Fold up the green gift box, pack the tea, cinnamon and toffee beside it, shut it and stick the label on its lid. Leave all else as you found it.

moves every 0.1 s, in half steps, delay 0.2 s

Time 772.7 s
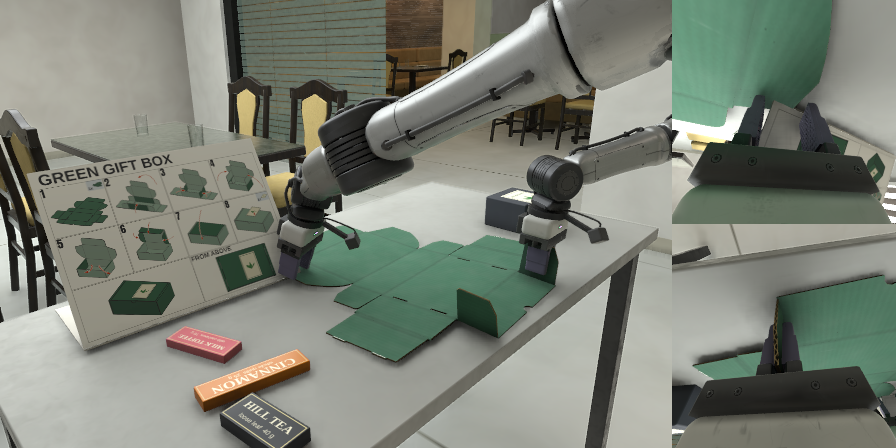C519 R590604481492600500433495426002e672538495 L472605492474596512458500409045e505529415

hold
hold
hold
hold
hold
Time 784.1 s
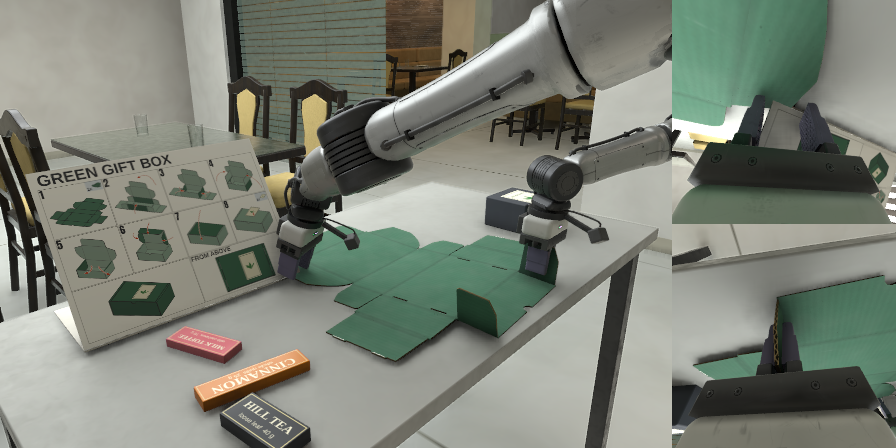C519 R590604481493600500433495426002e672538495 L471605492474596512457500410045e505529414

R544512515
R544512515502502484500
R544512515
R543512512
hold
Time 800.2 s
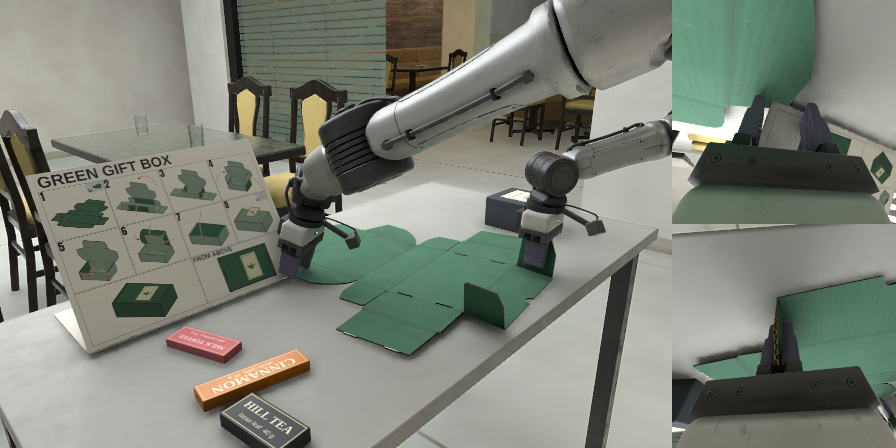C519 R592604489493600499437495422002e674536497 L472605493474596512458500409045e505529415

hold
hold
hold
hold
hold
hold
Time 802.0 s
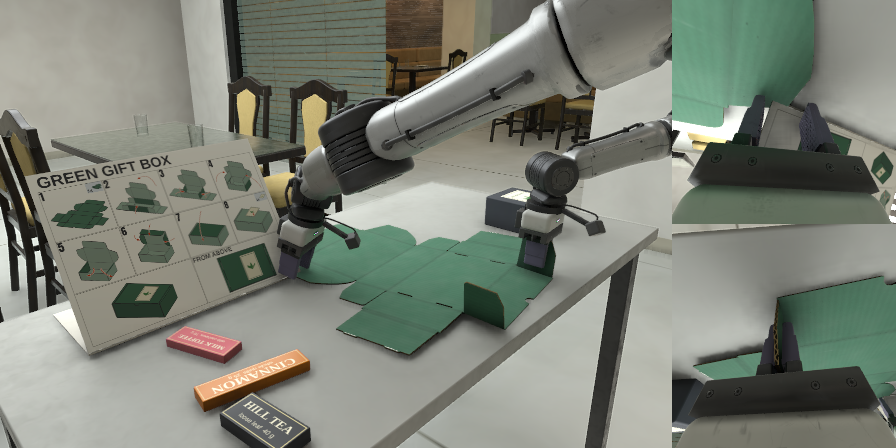C519 R592604489492600499437495422002e674536497 L472605493474596512458500409045e505529415

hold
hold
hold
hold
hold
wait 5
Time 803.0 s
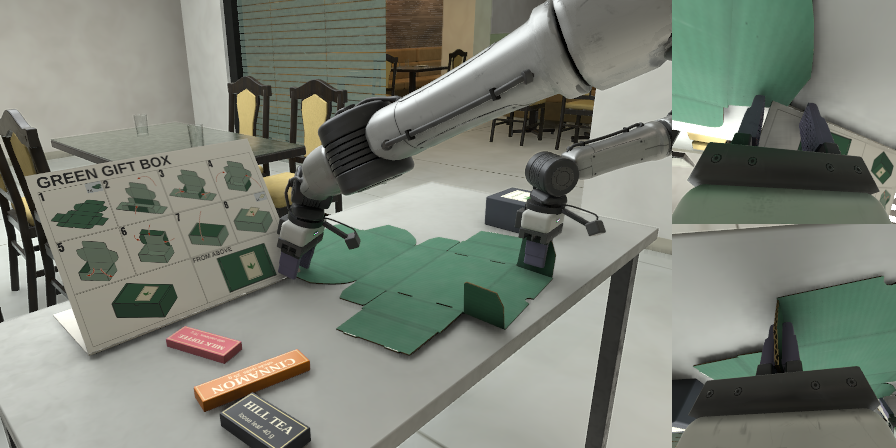C519 R592604489493600500437495422002e674536497 L472605493474596512458500409045e505529415

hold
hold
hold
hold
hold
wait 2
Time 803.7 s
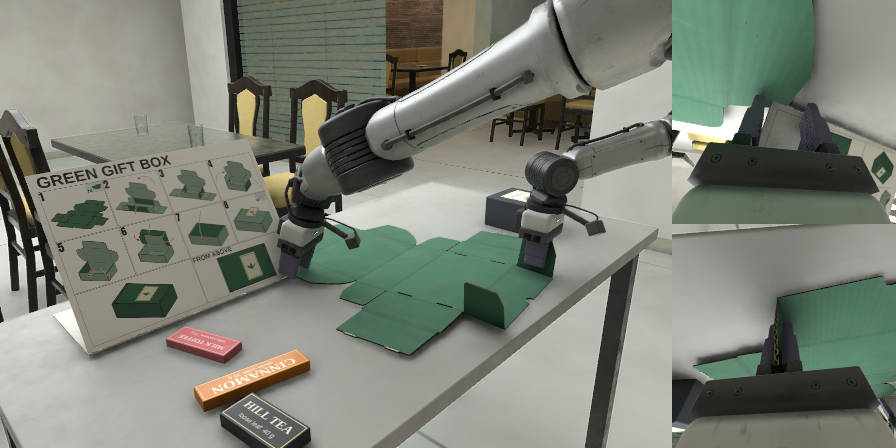C519 R592604489493600500437495422002e674536497 L472605493474596512458500409045e505529415

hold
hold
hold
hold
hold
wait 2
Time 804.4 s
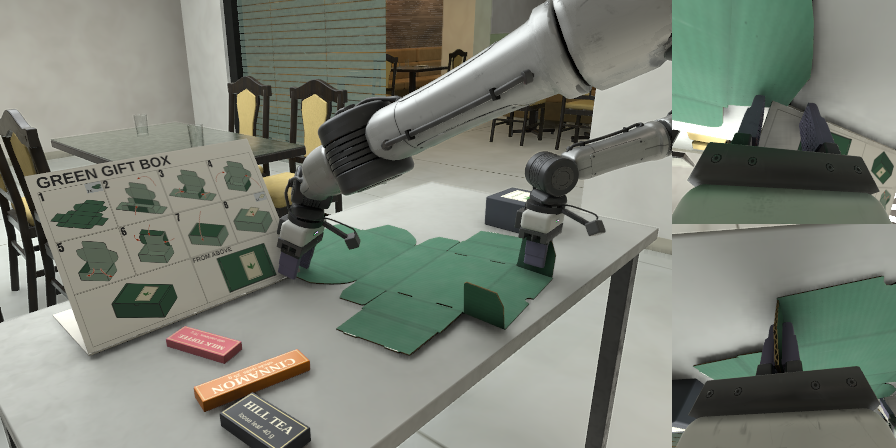C519 R592604489493600499437495422002e674536497 L472605493474596512458500409045e505529415

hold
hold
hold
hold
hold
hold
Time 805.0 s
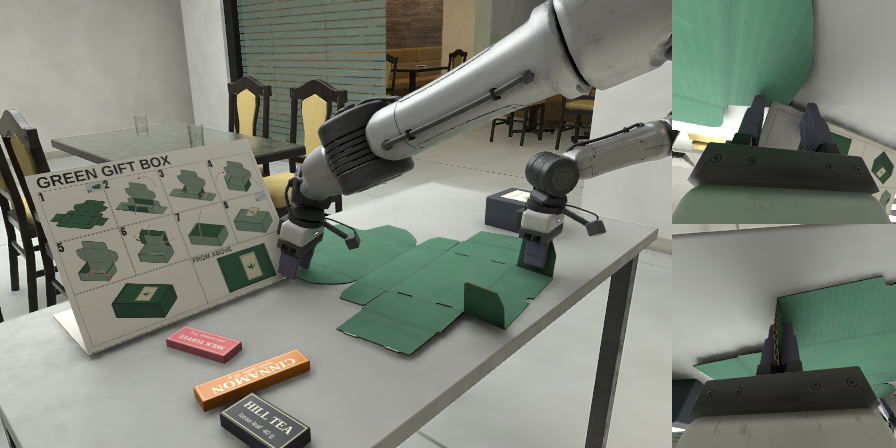C519 R592604489493600499437495422002e674536497 L472605493474596512458500409045e505529415

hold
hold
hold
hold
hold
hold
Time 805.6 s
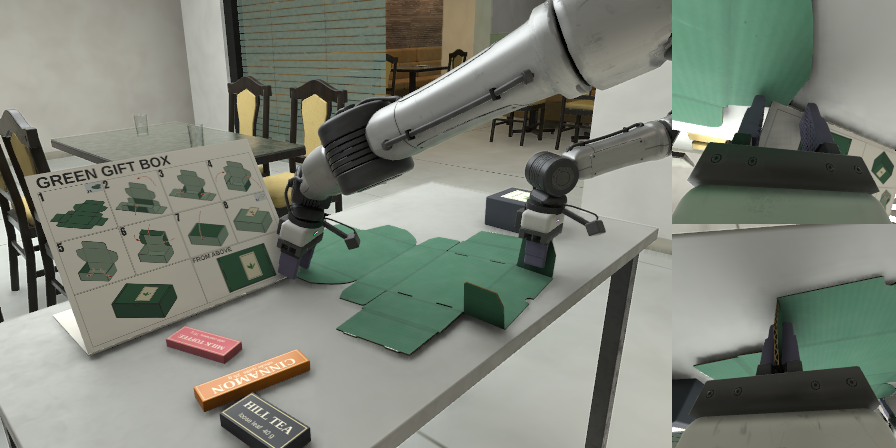C519 R592604489493600500437495422002e674536497 L472605493474596512458500409045e505529415

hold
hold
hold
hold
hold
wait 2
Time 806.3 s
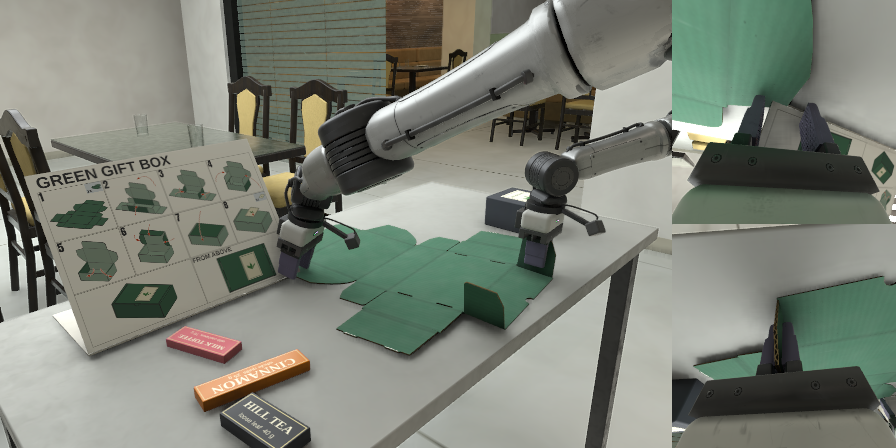C519 R592604489493600500437495422002e674536497 L472605493474596512458500409045e505529415

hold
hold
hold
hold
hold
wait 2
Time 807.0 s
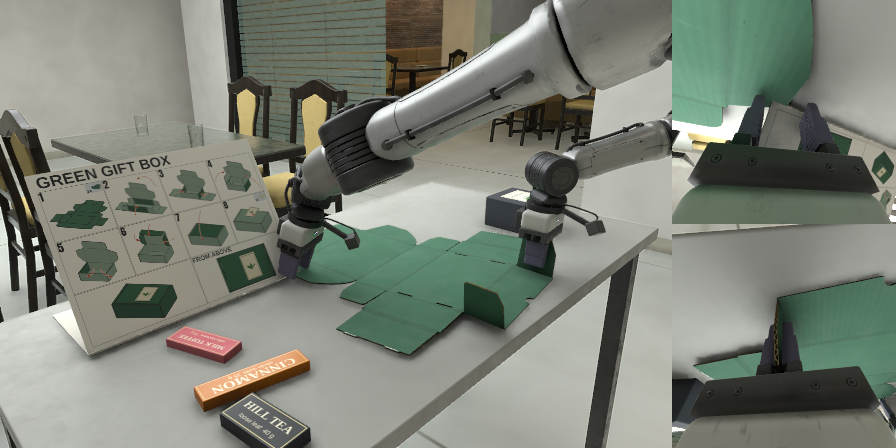C519 R592604489493600500437495422002e674536497 L472605493474596512458500409045e505529415

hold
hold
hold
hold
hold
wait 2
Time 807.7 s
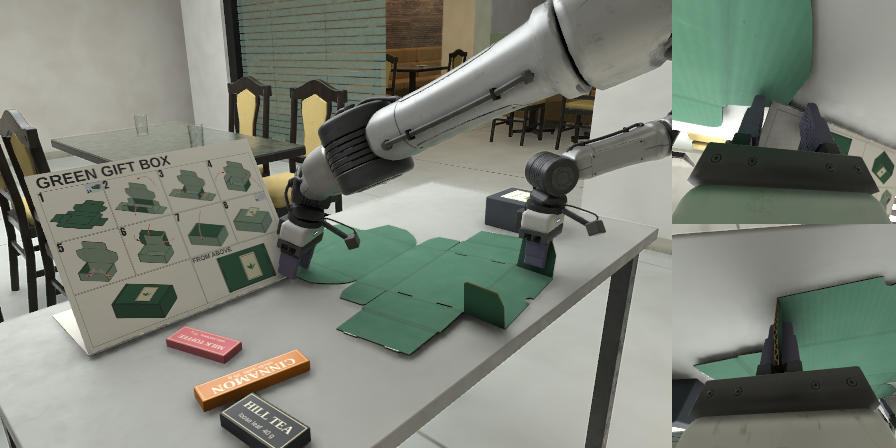C519 R592604489493600500437495422002e674536497 L472605493474596512458500409045e505529415

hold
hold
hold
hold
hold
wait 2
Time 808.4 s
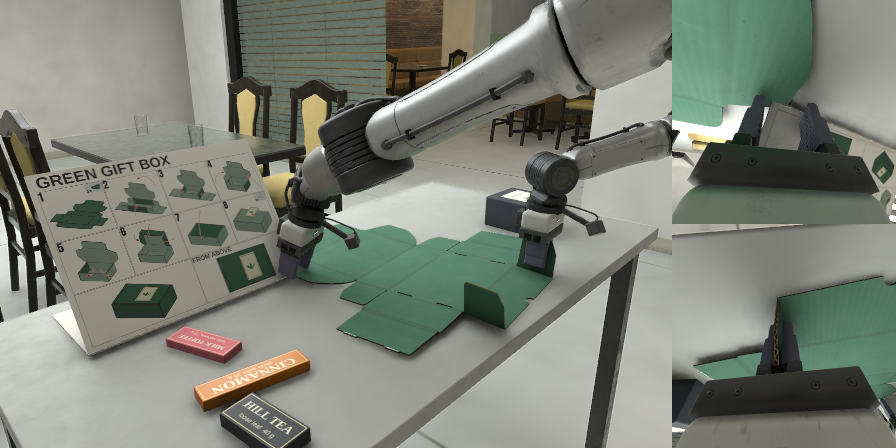C519 R592604489493600499437495422002e674536497 L472605493474596512458500409045e505529415

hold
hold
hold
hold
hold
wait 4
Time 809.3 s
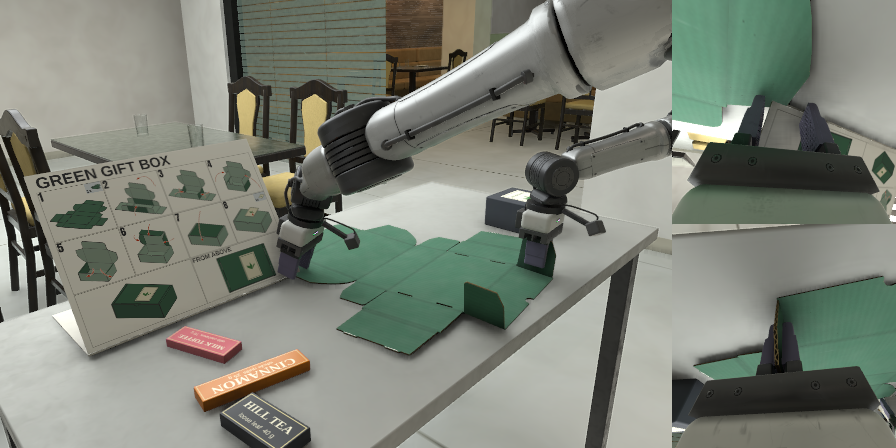C519 R592604489493600500437495422002e674536497 L471605493474596512458500409045e505529415

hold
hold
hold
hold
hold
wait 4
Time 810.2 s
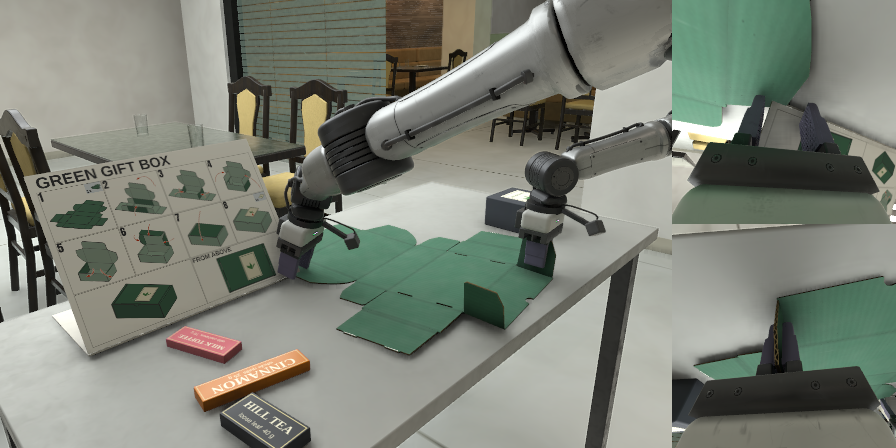C519 R592604489493600500437495422002e674536497 L471605493474596512458500409045e505529415

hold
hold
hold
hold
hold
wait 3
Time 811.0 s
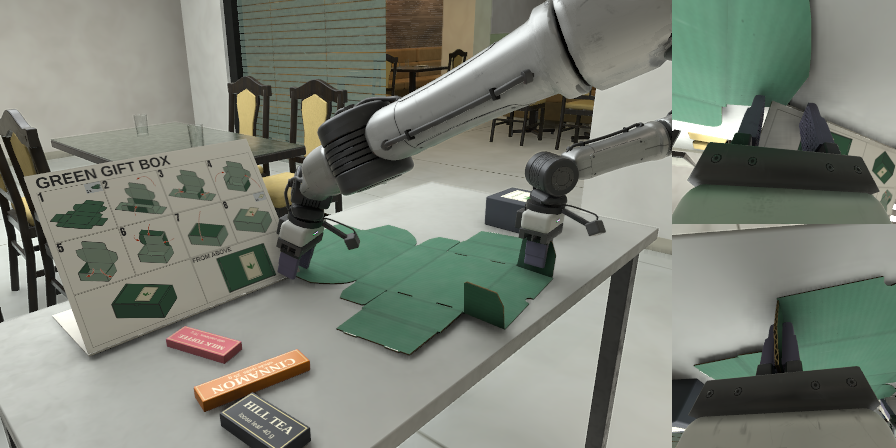C519 R592604489493600500437495423002e674536497 L471605493474596512458500409045e505529415

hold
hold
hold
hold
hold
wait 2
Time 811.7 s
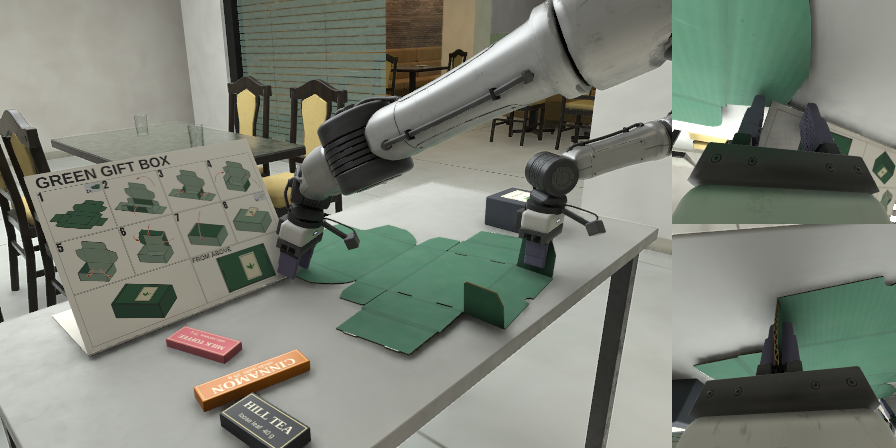C519 R592604489493600500437495423002e674536497 L471605493474596512457500410045e505529415

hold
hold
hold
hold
R538510508501506486500
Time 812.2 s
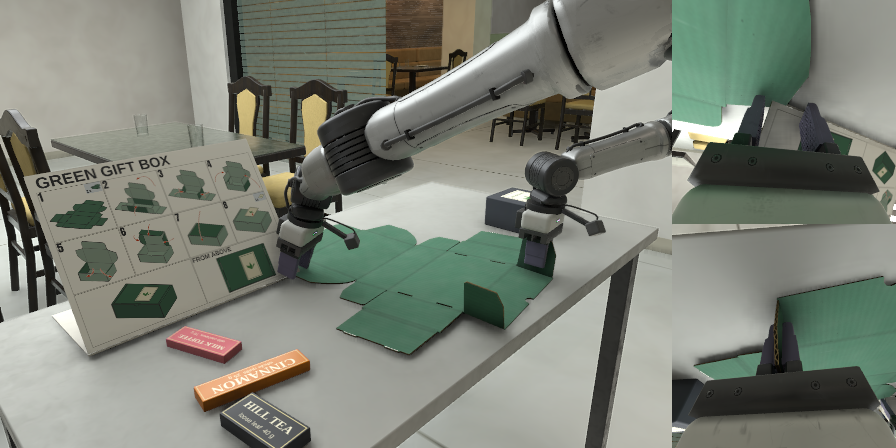C519 R592604489493600499437495423002e674536497 L471605493474596512457500410045e505529415

R538510516
R540510520502504484500
R539510521502504484500
R539510521502504484500
R540510520
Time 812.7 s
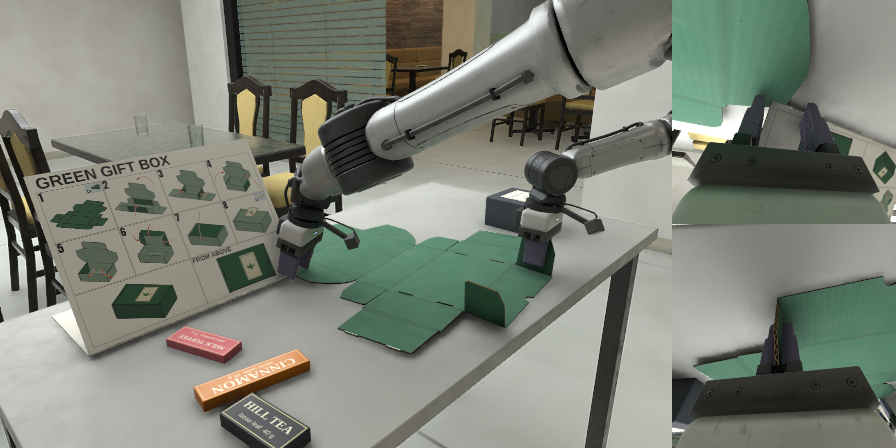C519 R592604491493600499438495422002e674535497 L471605493474596512458500409045e505529415

R540510517503504485500
hold
hold
hold
hold
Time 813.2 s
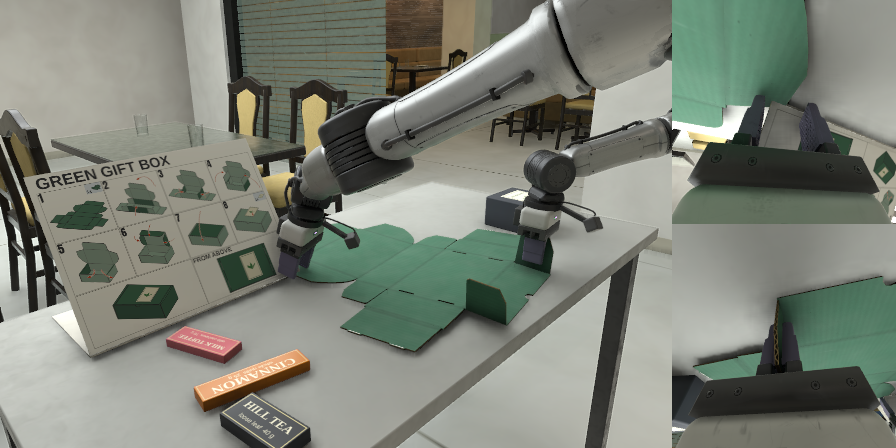C519 R592604493492600499440494421002e674535497 L472605493474596512458500409045e505529415

hold
hold
hold
hold
hold
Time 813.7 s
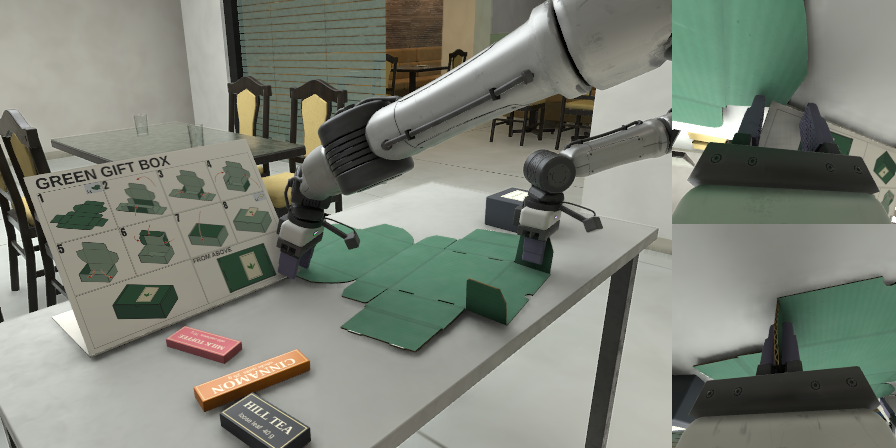C519 R592604493492600499440495420002e674535497 L471605493474596512458500409045e505529415

hold
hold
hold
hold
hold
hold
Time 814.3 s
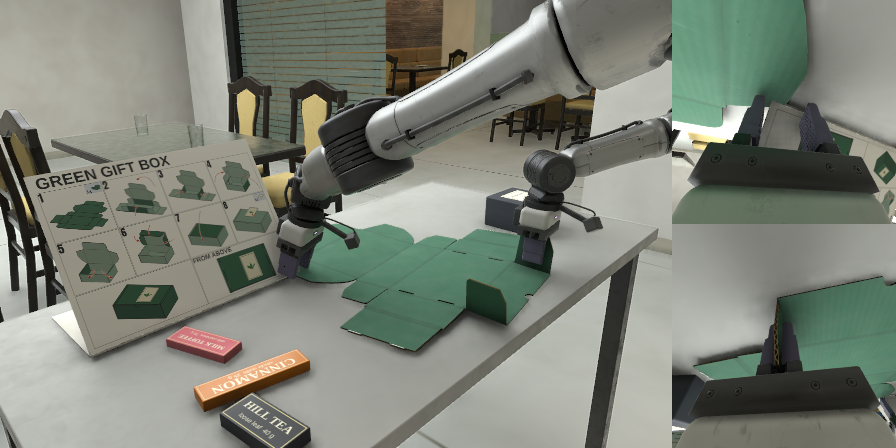C519 R592604493492600499440495420002e674535497 L471605493474596512458500409045e505529415

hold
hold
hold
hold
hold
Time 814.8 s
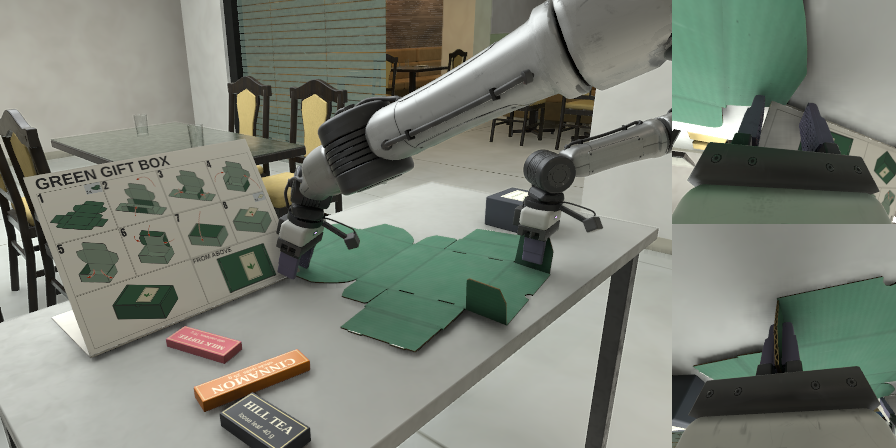C519 R592604493492600499440495420002e674535497 L471605493474596512458500409045e505529415

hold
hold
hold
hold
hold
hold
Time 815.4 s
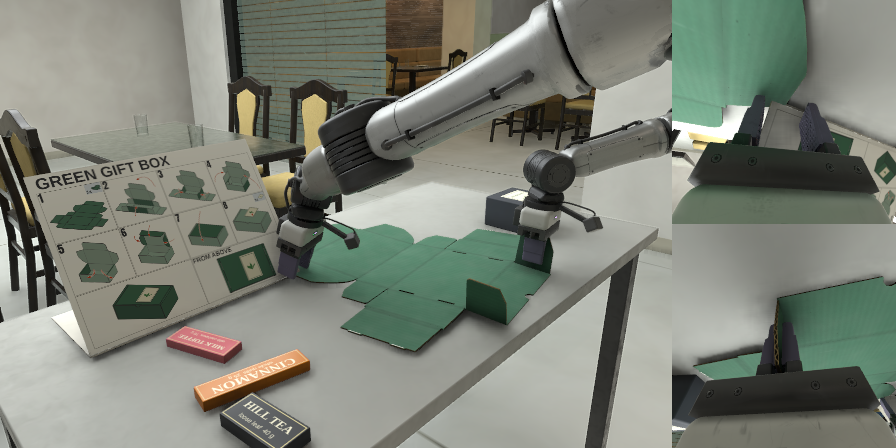C519 R592604493492600499440495420002e674535497 L471605493474596512458500409045e505529415

R538512506
hold
hold
hold
hold
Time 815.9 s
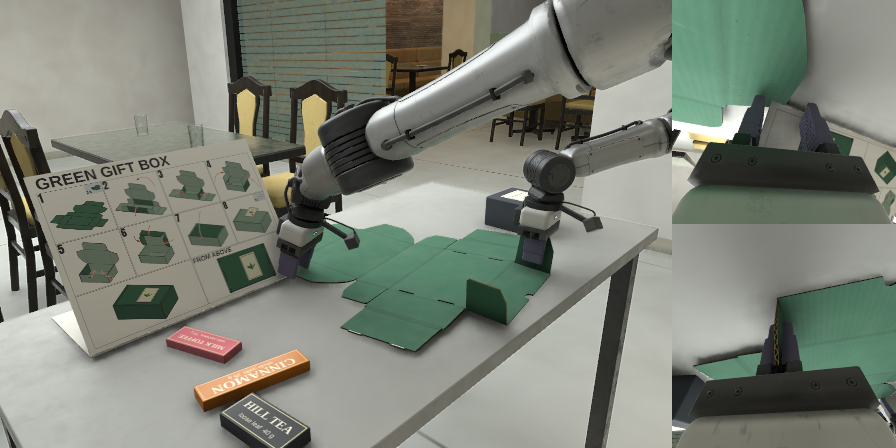C519 R592604493493600499440495421002e674535497 L471605493474596512458500409045e505529415

hold
hold
hold
hold
hold
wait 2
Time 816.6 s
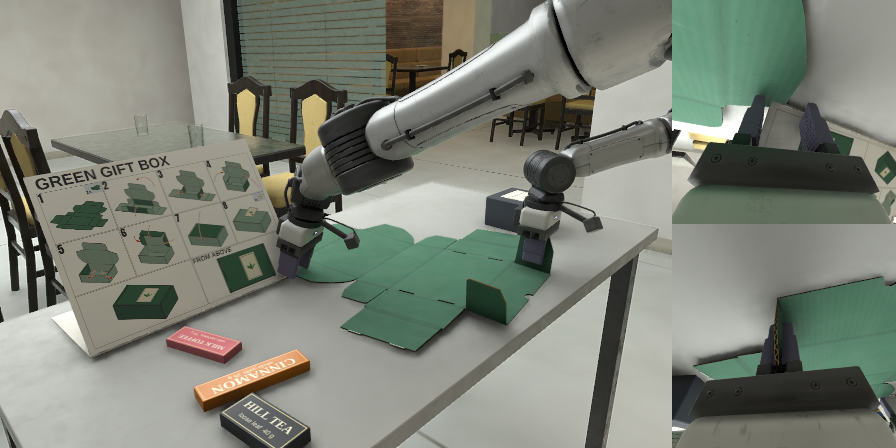C519 R592604493493600499440495421002e674535497 L471605493474596512458500409045e505529415

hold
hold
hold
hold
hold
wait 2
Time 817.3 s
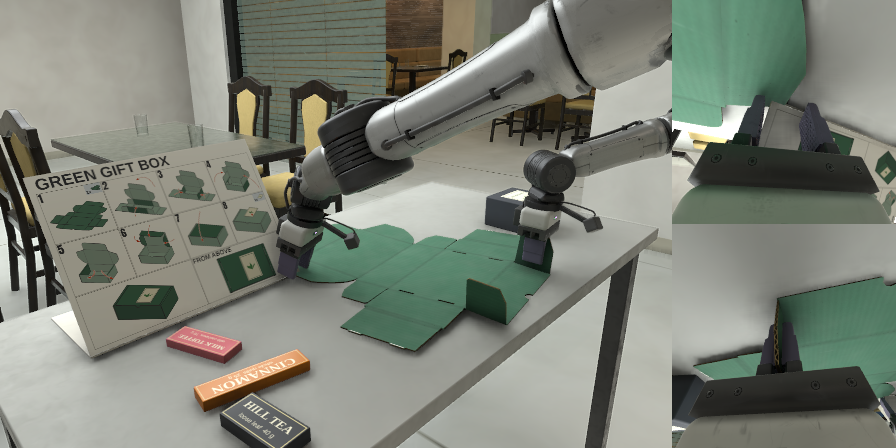C519 R592604493493600499440495421002e674535497 L471605493474596512458500409045e505529415

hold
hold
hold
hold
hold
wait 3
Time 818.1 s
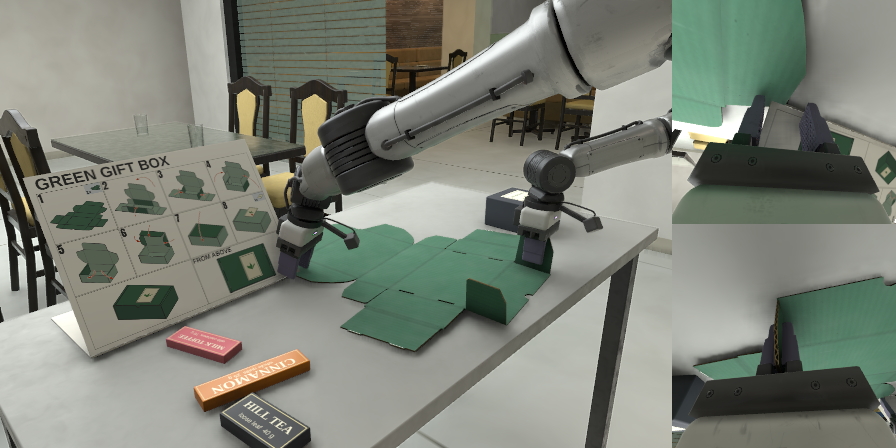C519 R592604493492600499439495421002e674535497 L471605493474596512457500410045e505529415

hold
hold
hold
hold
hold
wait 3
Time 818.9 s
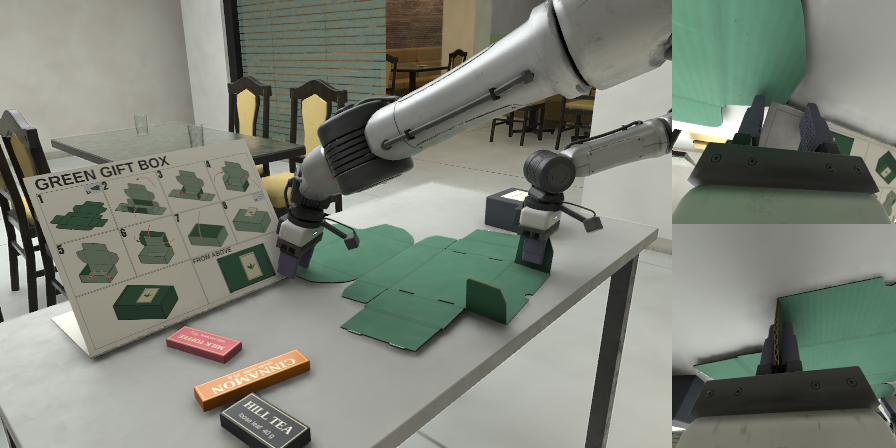C519 R592604493492600499439495421002e674535497 L471605493474596512457500410045e505529415

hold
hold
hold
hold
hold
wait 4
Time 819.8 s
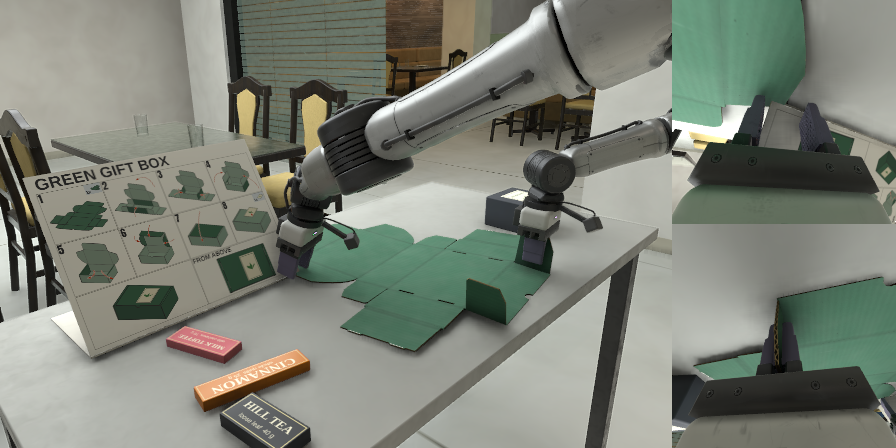C519 R592604493493600499439495421002e674535497 L471605493474596513457500410045e505529415

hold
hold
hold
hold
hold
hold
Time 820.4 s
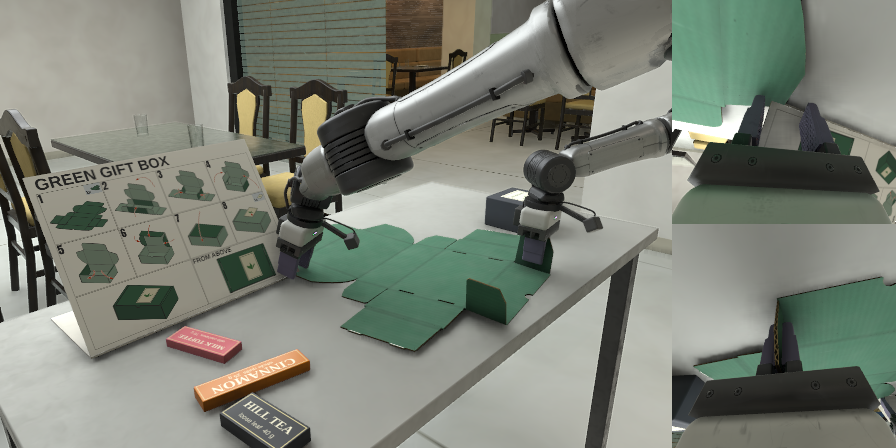C519 R592604493492600499439495421002e674535497 L471605493474596513457500410045e505529415

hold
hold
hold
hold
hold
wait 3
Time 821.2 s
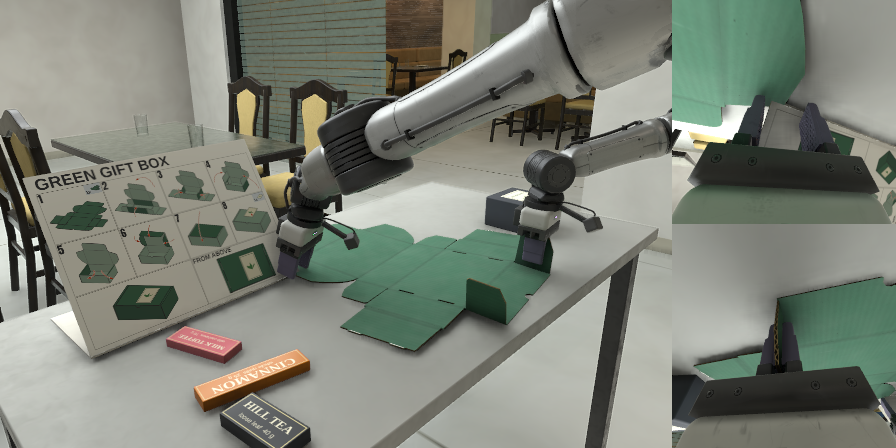C519 R592604493493600499439495421002e674535497 L471605493474596513457500410045e505529415

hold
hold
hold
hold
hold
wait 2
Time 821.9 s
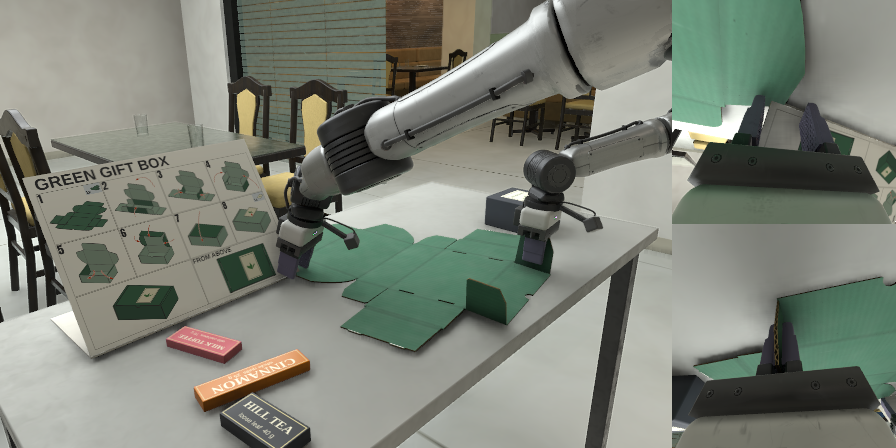C519 R592604493493600499439495421002e674535497 L471605493474596512457500410045e505529415

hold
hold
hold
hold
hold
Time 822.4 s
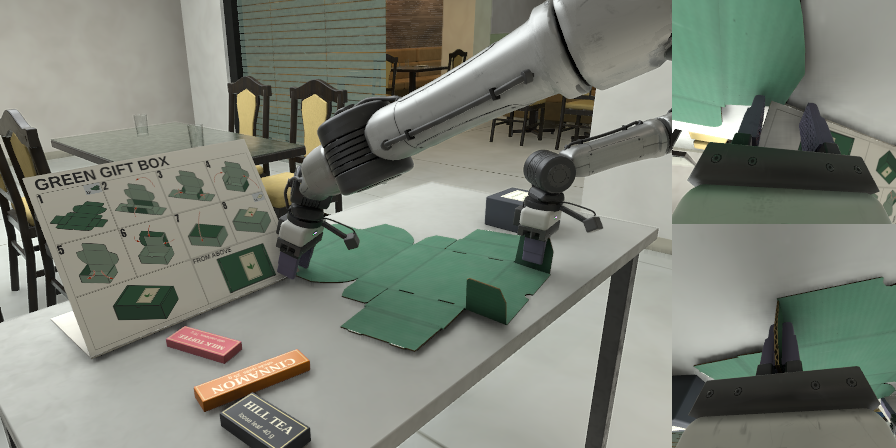C519 R592604493493600499439495421002e674535497 L471605493474596513457500410045e505529415

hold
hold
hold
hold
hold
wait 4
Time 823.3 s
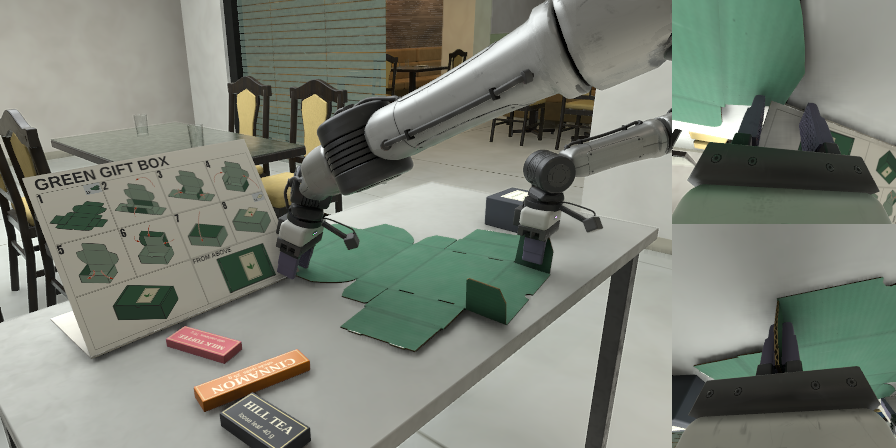C519 R592604493493600499439495421002e674535497 L471605493474596513457500410045e505529415

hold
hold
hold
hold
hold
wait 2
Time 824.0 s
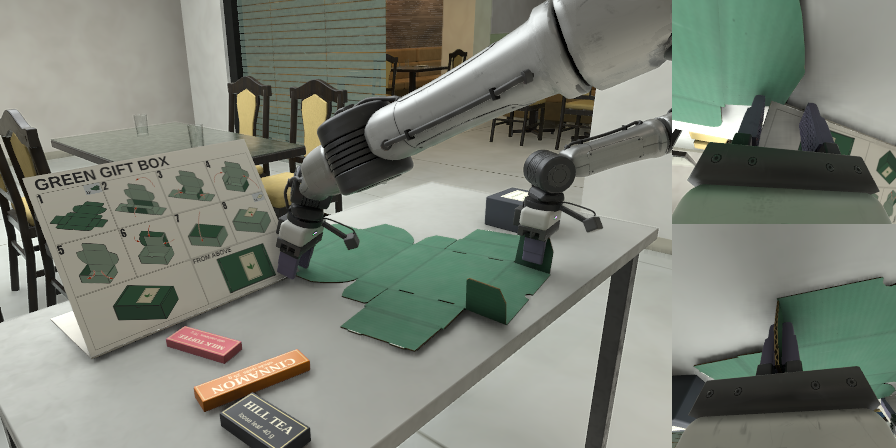C519 R592604493493600499439495421002e674535497 L471605493474596513457500410045e505529415

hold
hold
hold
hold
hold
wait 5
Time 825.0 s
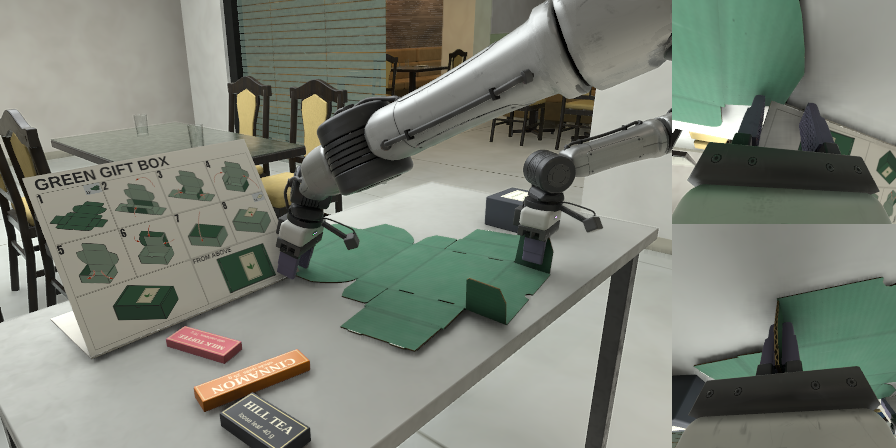C519 R592604493493600499439495421002e674535497 L471605493474596513457500410045e505529415

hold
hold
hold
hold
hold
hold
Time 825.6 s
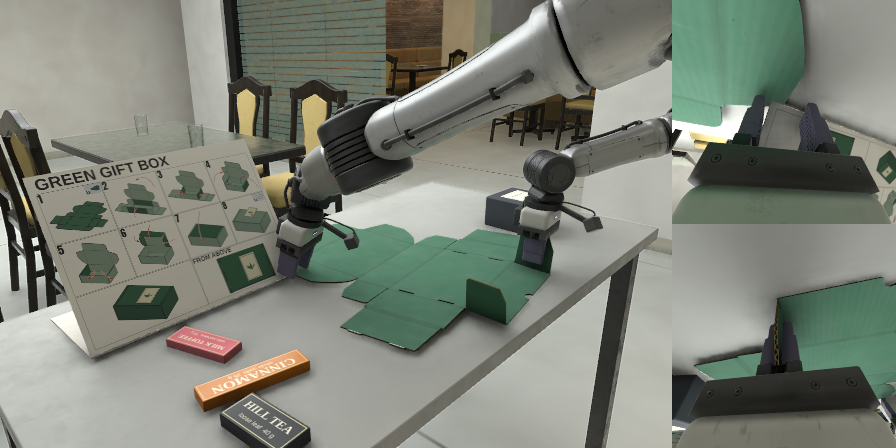C519 R592604493493600499439495421002e674535497 L471605493473596513457500410045e505529415

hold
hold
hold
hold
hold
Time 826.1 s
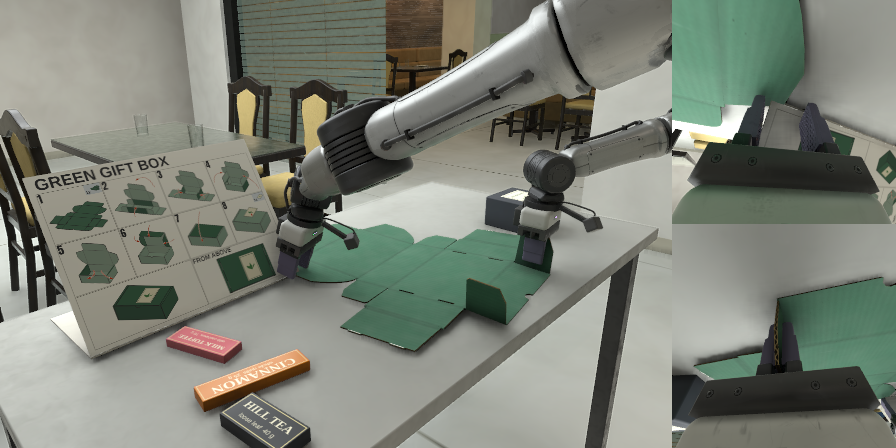C519 R592604493493600499439495421002e674535497 L471605493473596513457500410045e505529415

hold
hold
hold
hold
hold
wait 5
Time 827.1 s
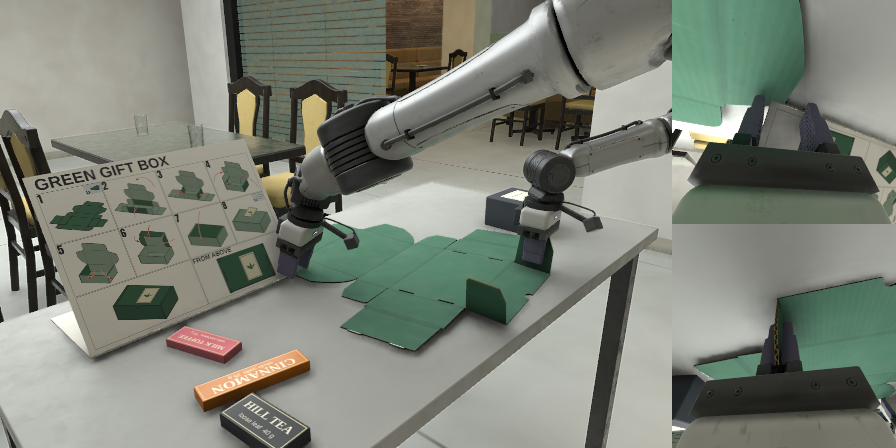C519 R592604493493600499439495421002e674535497 L471605493473596513457500410045e505529415

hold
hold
R539510501502508484500
R540510497
R539510494502510484500
R540512492
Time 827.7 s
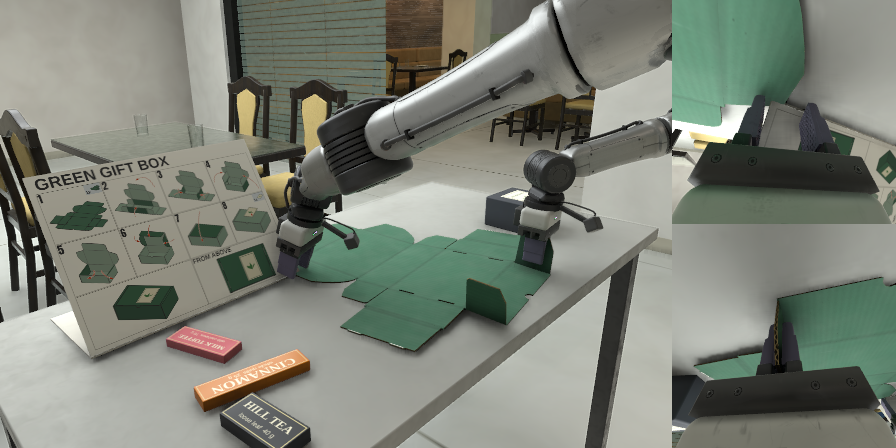C519 R592604493493600499439495421002e674535497 L471605493473596513457500410045e505529415

R540512492
R540512492501510486500e508496503
hold
hold
hold
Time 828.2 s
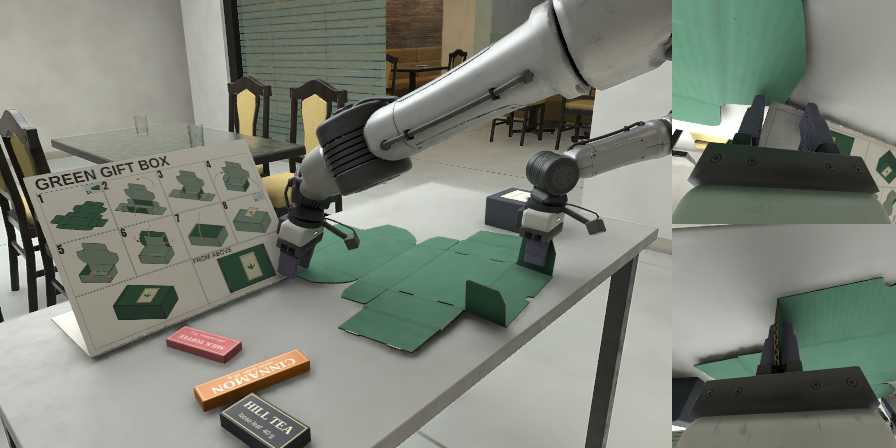C519 R593604490492600500438495422002e675535497 L471605493473596513457500410045e505529414

hold
hold
hold
hold
hold
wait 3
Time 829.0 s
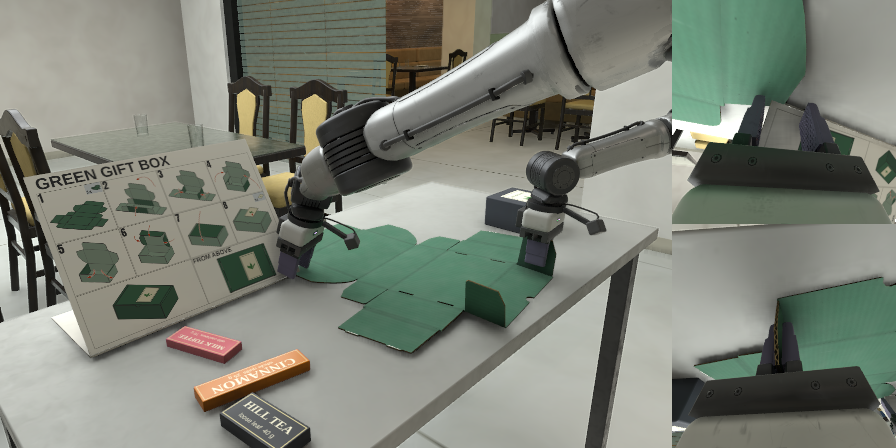C519 R593604490492600500437495422002e674535497 L471605493473596513457500410045e505529414

hold
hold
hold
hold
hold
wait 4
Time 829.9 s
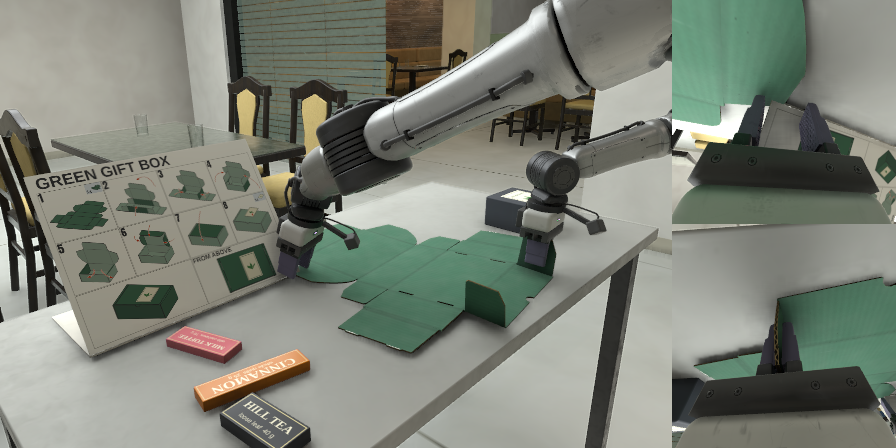C519 R593604490492600499437495422002e675535497 L471605493473596513456500410045e505529414

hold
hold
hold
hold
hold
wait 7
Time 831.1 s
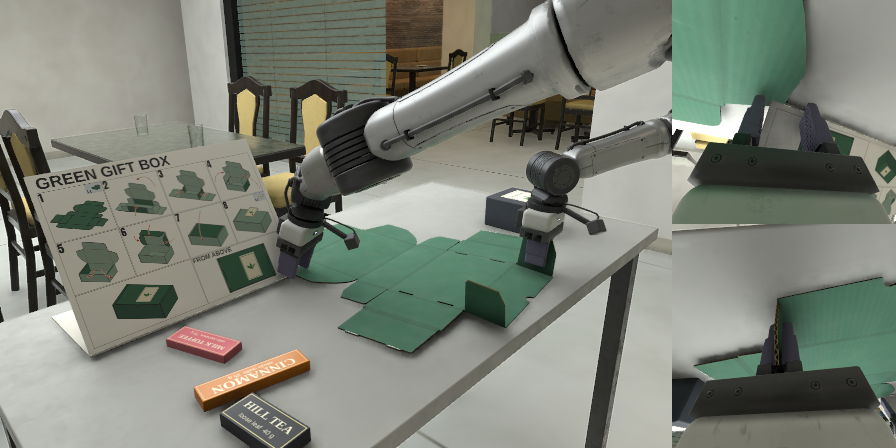C519 R593604490492600500437495422002e675535497 L471605493473596513457500410045e505529414

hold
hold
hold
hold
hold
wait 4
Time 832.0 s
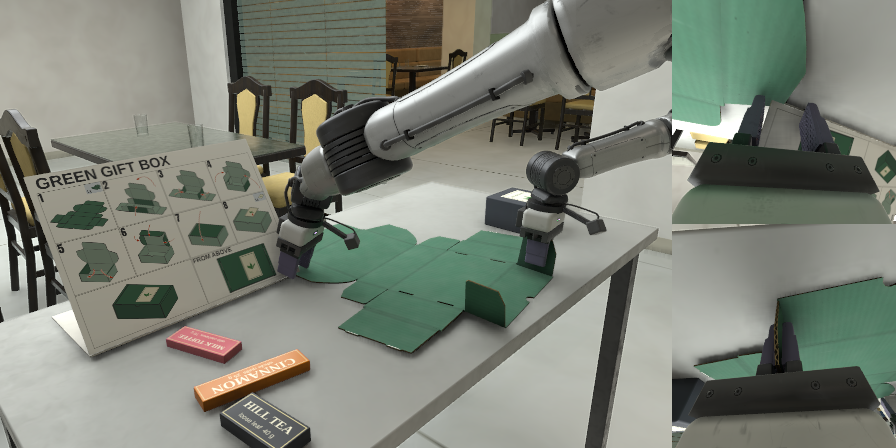C519 R593604490492600499437495422002e674535497 L471605493473596513457500410045e505529415

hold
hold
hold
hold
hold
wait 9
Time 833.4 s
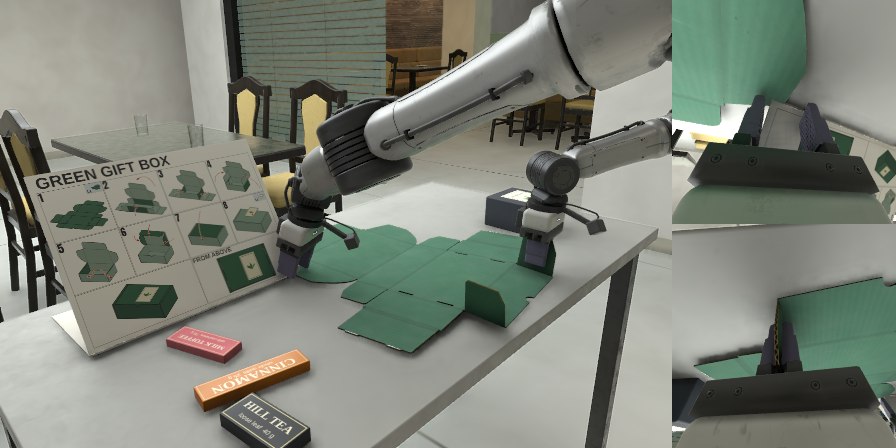C519 R593604490492600500437495422002e675535497 L471605493473596513457500410045e505529415

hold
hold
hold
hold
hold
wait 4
